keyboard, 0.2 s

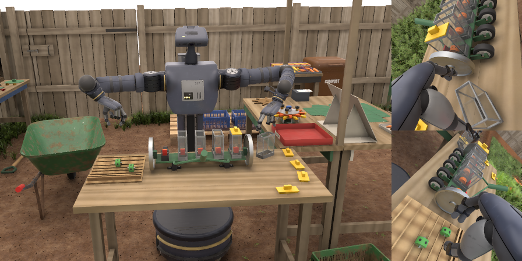R -387 525 1639, 0 100 0, 100 0 7, 42, tips 15 18 124, 24 75 125, 6 75 125, -10 40 66, -21 39 60. L 354 598 1767, 0 100 0, 79 0 62, 96, tips 15 13 123, 24 -106 124, 6 -106 126, -10 -40 66, -22 -39 60. Base. Camera 750, 0 33 94, 100 1 0

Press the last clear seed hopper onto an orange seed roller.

R> x1 L> d1
